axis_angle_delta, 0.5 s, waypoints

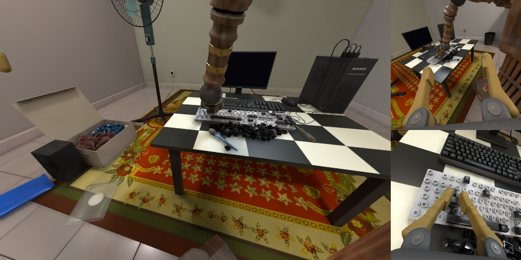R 581 -430 455, 58 -57 -58, -70 -71 0, 12. L 453 104 691, -20 -97 -12, -98 19 12, 100. Camera 139 -48 700, 71 -46 -53, -54 -84 0

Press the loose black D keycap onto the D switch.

right position: 0.1 0.0 -0.3; rotation: -0.50 0.14 0.85 0.1; gripper: 1.0
left position: 0.0 0.0 0.0
